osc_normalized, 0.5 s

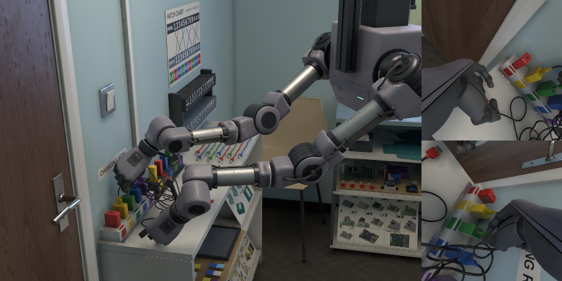R 758 -152 116, 30 -54 -78, 73 66 -18, 0, tips 20 38 125, 21 54 121, 5 34 76, -11 32 67, -26 33 61. L 692 14 52, -3 -86 -52, -82 -28 50, 13, tips 15 -27 108, 23 -66 110, 5 -44 74, -11 -40 66, -27 -38 59. Base. Camera 857 1332 785, -23 -91 -34, -97 26 -3

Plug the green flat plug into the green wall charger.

[-0.003, -0.002, 0.005, 0.005, -0.010, 0.000, 1.00, 0.000, 0.000, 0.000, 0.000, 0.000, 0.000, 0.000, 0.000, 0.000, 0.000, 0.000, 0.000, 0.000, 0.000, 0.000, 0.000, 0.000, 0.000, 0.000, 0.000, 0.000, 0.73, 0.000, 0.000, 0.000, 0.000, 0.000, 0.000, 0.000, 0.000, 0.000, 0.000, 0.000, 0.000, 0.000, 0.000, 0.000, 0.000, 0.000, 0.000]
